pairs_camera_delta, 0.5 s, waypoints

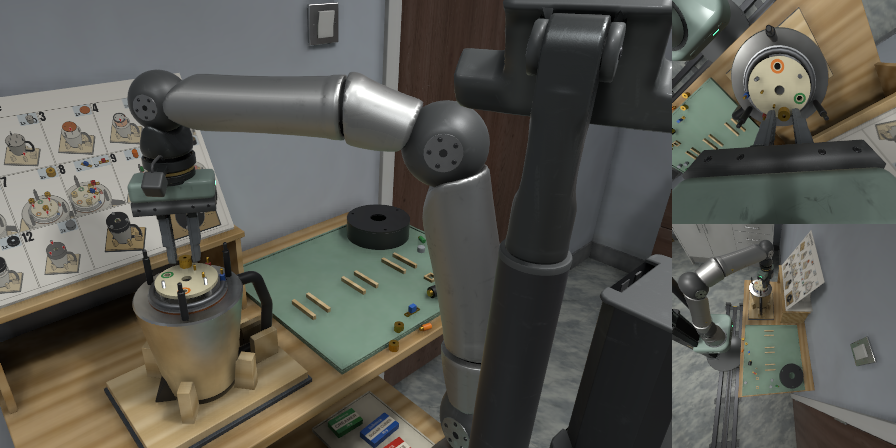R -223 42 767, 1 89 45, -99 8 -14, 23. Base. Camera 620, 0 -89 -45

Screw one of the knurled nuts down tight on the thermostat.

position x=+0 y=+1 z=+0 rotation rx=-0.2 ry=-42.5 rz=-21.6 | base forward=+0 left=-1 turn_left=+0.0
